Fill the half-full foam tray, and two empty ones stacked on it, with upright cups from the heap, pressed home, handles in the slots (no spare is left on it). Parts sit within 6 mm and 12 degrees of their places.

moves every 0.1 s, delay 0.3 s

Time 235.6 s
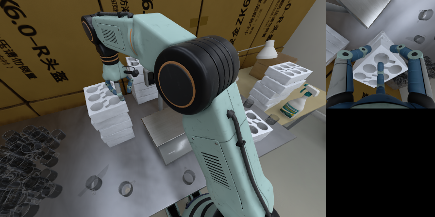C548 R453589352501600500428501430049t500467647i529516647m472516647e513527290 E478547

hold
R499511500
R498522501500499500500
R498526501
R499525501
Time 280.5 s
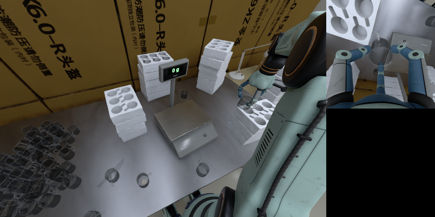C548 R606602358500600500401500483052t500467646i529517646m470518646e560518286 E478547

B500478499
B500481499
B500484500
B500487500
B500490500
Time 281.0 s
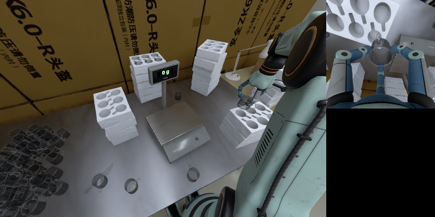C548 R606602358500600500401500483052t500467646i529517646m470518646e561518287 E478547

B500493500
hold
hold
hold
hold
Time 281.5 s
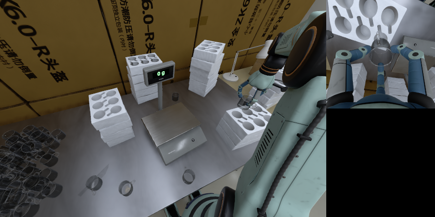C548 R606602358500600500401500483052t500467646i529517646m470518646e561518287 E478547

hold
R500510501500501500500
R500520501
R500527501500502500500
R500529501
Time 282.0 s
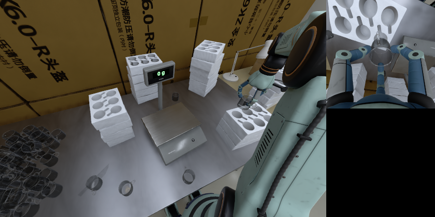C548 R606602358500600500401500484052t500467646i529517646m470518646e562518287 E478547

R500528500
R500522500500500500500
R500516500
R500511499
hold
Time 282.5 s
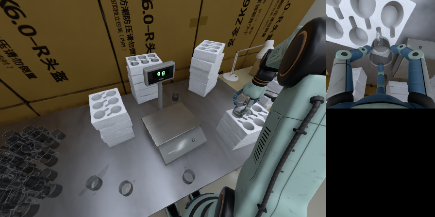C548 R606617359500600500401500486052t500467646i529517646m470518646e564521291 E478547

R500501500
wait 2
Rt500511497i485493495m515491495
Rt500504499i495497499m505497499
Rt500499500i501500500m499501500
Rt500497500i503502500m497502500
Rt500496500i503502500m497502500
hold
Rm499500500
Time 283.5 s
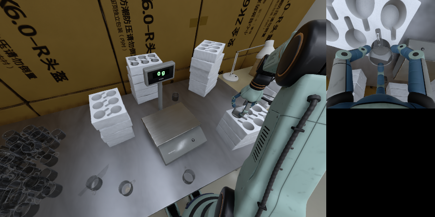C548 R606621359500600500401500486054t500466646i530518646m469518646e565522293 E478547

R500499500t500498500
Ri501500500m499500500
hold
hold
R500499500
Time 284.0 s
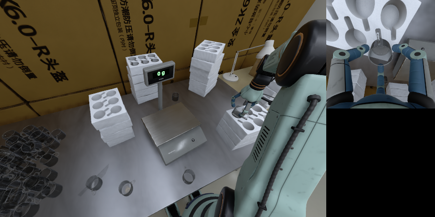C548 R606621359500600500401500486060t500462646i533519646m467520646e565522293 E478547

R500496500
R500487500
R499477500
R490472497500501500500
R477471493500503500500
R459481488499504500500
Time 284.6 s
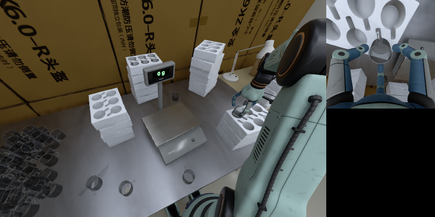C548 R606618359500600500401500486062t500461646i534519646m466520646e564521292 E478547

R445491484499505500500
R438497483500506500500
R436499482500507501500
R436500481499507501500
R437500482499506501500
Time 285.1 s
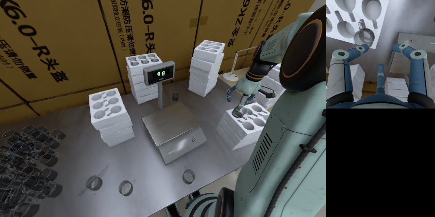C548 R590607354501600500400501492062t500461646i534519646m466520646e554515281 E478547

R437500482500506501500
R435500481500506501500
R436500481500506501500
R437500482500507501500
R436501483499507501500
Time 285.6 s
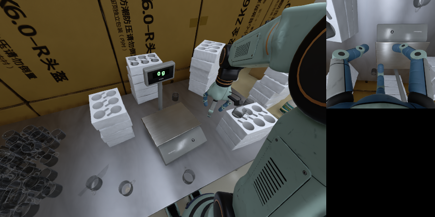C548 R555607344501600500400501504062t500461646i534519646m466520646e545510265 E478547

R435501482499506502500
R437501482500506502500
R435500481500507501500
R435500482500506501500
R436501482499506502500
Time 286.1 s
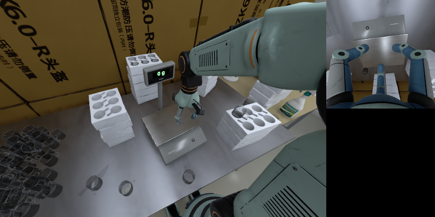C548 R521607334501600500401501516062t500461646i534519646m466520646e544509259 E478547

R435501481499507502500
R434501481500507501500
R435501482500506501500
R436501482499506502500
R436501482499506502500
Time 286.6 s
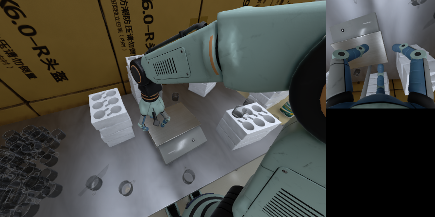C548 R486606324501600500404501528062t500461646i534519646m466520646e539510264 E478547

R435502482500506501500
R435504481500507501500
R436506481500507501500
R435508481500506501500
R437511482500506501500
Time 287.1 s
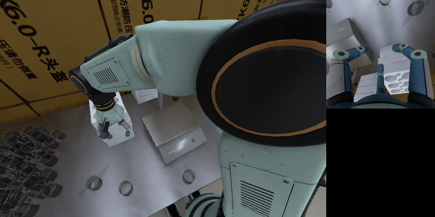C548 R452606314501600500408501539062t500461646i534519646m466520646e521516272 E478547

R438519482500506501500
R441526483500506501500
R449532486500505502500
R457535488500504502500
R465532490500503501500
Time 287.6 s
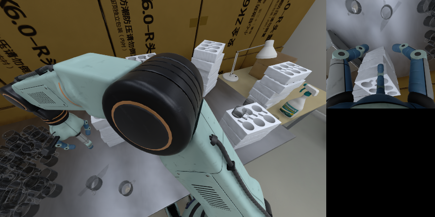C548 R418611304501600500414501550062t500461646i534519646m466520646e496530275 E478547

R470528491500503501500
R475523493
R482517495500502501500
R491510497
R497504499
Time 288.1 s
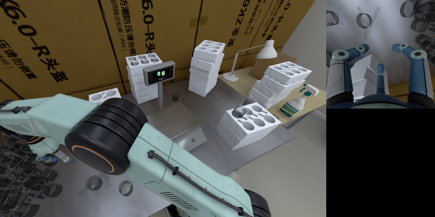C548 R396627297501600500418501557062t500461646i534519646m466520646e477549274 E478547

hold
hold
B500501500
B500504500
B500508500
B500512500
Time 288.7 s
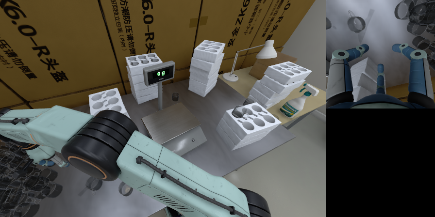C548 R391632296500600500419500558062t500461646i534519646m466520646e473555274 E478547

B500516500
B500520500
B500524500
B500527501
B500529501
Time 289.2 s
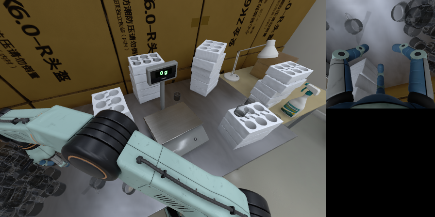C548 R391632296500600500419500558062t500461646i534519646m466520646e473555274 E478547

B500532500
B500534500
B500535500
B500537501
B500538501
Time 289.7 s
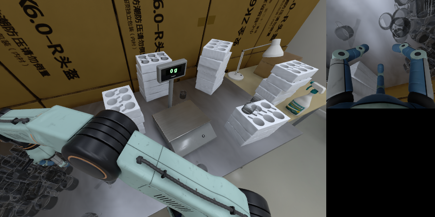C548 R391632296500600500419500558062t500461646i534519646m466520646e473555274 E478547

B500538500
B500537500
B500537501
B500536501
B500534500
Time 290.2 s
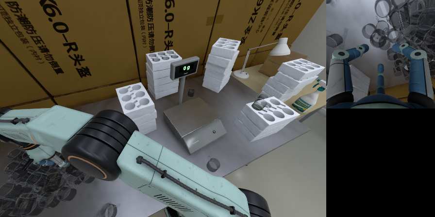C548 R391632296500600500419500558062t500461646i534519646m466520646e473554274 E478547

B500532500
B500530500
B500527500
B500524500
B500520501
